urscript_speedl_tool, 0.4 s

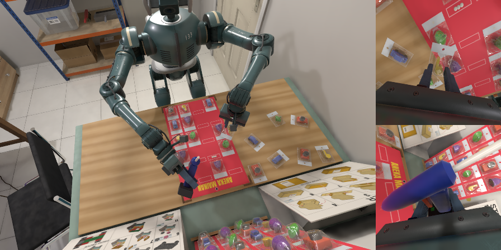R -11 666 167, 68 37 -64, 3 -88 -47, 44. L 158 748 435, -1 100 1, -89 -2 45, 27. Base. Camera 1661, -4 86 51, 100 5 0

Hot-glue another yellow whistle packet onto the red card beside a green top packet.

speedl(in_tool([0.000, 0.000, 0.000, 0.00, 0.00, 0.00]), a=5) # right
rq_move(160) # right
speedl(in_tool([0.180, 0.119, -0.001, -0.01, 0.01, -1.39]), a=5) # left
rq_move(195) # left
set_base([0.000, 0.000, 0.000])
